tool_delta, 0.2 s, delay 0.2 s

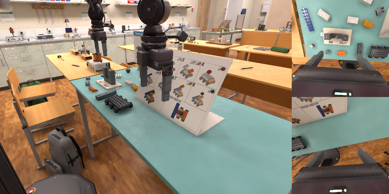R 20 191 446, 0 100 0, 49 0 -87, 110. L -271 183 996, 0 100 0, 58 0 -81, 110. Base. Camera 402, -1 44 90, 100 2 0

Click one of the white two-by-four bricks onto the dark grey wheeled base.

R499499499500500500500 L499499500500500500500 B571489485
